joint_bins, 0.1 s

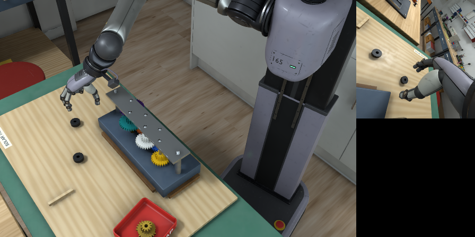R joints 140 78 28 103 -120 -61 73, 495 -420 981, -1 0 -100, 76 -65 0, 64, tips 12 1 105, 20 78 105, 6 78 105, -8 34 55. Torso joints 815. Base. Camera 928 239 1730, -54 -40 -74, -60 80 1

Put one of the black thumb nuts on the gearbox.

114 119 127 116 129 139 140 203 128 128 128 128 128 128 128 128 128 128 128 128 128 128 128 128
